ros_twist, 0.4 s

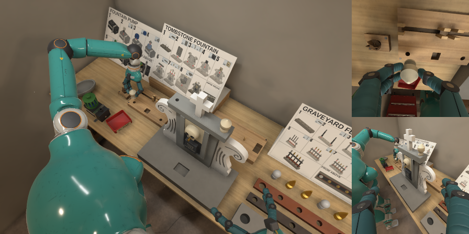R 331 -296 429, 28 84 -47, 95 -32 0, 126, tips 0 -75 145, 12 74 147, -12 74 147. L 370 448 118, -23 -9 -97, 34 -94 1, 28, tips 0 23 145, 12 -22 147, -12 -23 147. Base. Camera 107 -317 1063, 31 45 -83, 82 -57 0

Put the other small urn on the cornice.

right_twist: {linear: {x: 0.000, y: 0.000, z: 0.000}, angular: {x: 0.00, y: 0.00, z: 0.00}}
right_gripper: {position: 0.126}
right_thumb: {thumb_x: 0.000, thumb_y: 0.000, thumb_z: 0.000}
right_index: {index_x: 0.000, index_y: 0.000, index_z: 0.000}
right_middle: {middle_x: 0.000, middle_y: 0.000, middle_z: 0.000}
left_twist: {linear: {x: 0.041, y: -0.114, z: 0.190}, angular: {x: 0.02, y: 0.00, z: 0.58}}
left_gripper: {position: 0.014}
left_thumb: {thumb_x: 0.000, thumb_y: 0.000, thumb_z: 0.000}
left_index: {index_x: 0.000, index_y: 0.000, index_z: 0.000}
left_middle: {middle_x: 0.000, middle_y: 0.000, middle_z: 0.000}
cmd_vel: {linear: {x: 0.000, y: 0.000}, angular: {z: 0.000}}
